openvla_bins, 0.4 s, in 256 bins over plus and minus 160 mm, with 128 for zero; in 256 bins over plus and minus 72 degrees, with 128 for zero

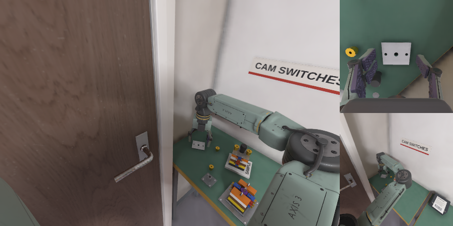R 151 143 714, 0 84 54, -97 -13 21, 81. Base. Camera 548, 0 -84 -55

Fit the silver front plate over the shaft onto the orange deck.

128 140 135 128 128 128 171 128 128 128
